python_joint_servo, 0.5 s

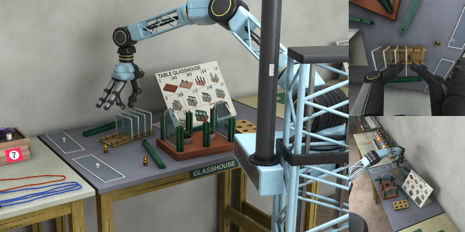R joints -24 55 33 62 -26 69 -71, 714 553 164, -3 3 -100, -57 82 4, 16, tips 0 -20 176, 30 123 159, 0 18 178, -30 118 163. Torso joints 471. Base. Camera -1418 648 792, 94 -13 -31, -14 -99 -1
arm.servo_j([-0.415, 0.962, 0.567, 1.088, -0.449, 1.209, -1.245])
arm.gripper.move(0.016)
arm.move_thumb(0.000, -0.020, 0.176)
arm.move_index(0.030, 0.123, 0.159)
arm.move_middle(0.000, 0.018, 0.178)
arm.move_ring(-0.030, 0.118, 0.163)
torso.move(0.471)
base.move(0.000, 0.000, 0.000)

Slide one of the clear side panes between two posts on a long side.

arm.servo_j([-0.447, 1.019, 0.556, 1.004, -0.471, 1.223, -1.276])
arm.move_index(0.030, 0.125, 0.156)
arm.move_ring(-0.030, 0.124, 0.156)
